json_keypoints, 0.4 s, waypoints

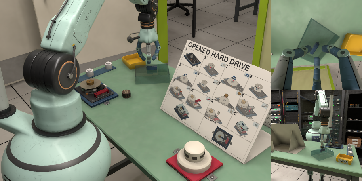R 580 33 99, -1 1 -100, 84 54 0, 31, tips 0 -24 147, 21 12 147, -20 12 147. Base. Camera -576 -669 748, 71 48 -51, 53 -85 -6
{"arm": {"points": [581.4, 32.4, 219.3, 558.8, 19.2, 99.4, 602.2, 46.8, 99.2], "thumb": [0.0, -23.8, 146.6], "index": [20.5, 11.7, 146.8], "middle": [-20.4, 12.2, 146.6]}, "base": [0.0, 0.0, 0.000]}

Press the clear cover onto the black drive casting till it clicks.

{"arm": {"points": [587.5, 29.5, 216.3, 565.3, 16.3, 96.3, 608.6, 43.8, 96.3], "index": [20.6, 11.8, 146.7], "middle": [-20.5, 12.3, 146.5]}}
